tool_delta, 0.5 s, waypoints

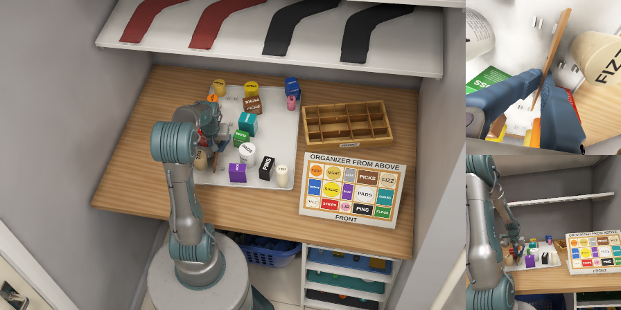R -194 1496 1181, 2 98 17, -99 0 14, 5. Base. Camera 1526, -7 79 61, 100 9 0

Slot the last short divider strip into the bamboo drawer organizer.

R498500488500500500495 B500500500
